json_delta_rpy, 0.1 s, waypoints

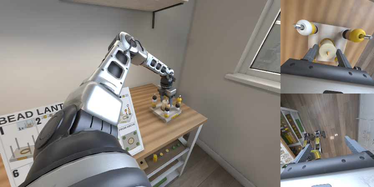R 305 -352 446, 0 0 -100, 0 -100 0, 110. L 494 489 81, 14 1 -99, 7 -100 0, 62. Base. Head 62 30. Camera 83 80 466, 41 77 -50, 88 -47 0

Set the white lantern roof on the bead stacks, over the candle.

{"right": {"position": {"x": -0.2, "y": -0.8, "z": -0.1}}, "left": {"position": {"x": 0.0, "y": 0.0, "z": 4.0}, "rotation": {"roll": 0.1, "pitch": 0.0, "yaw": 0.0}}, "base": {"forward": 0.2, "left": 0.0, "turn_left": 0.0}, "head": {"pan": -0.1, "tilt": 0.0}}
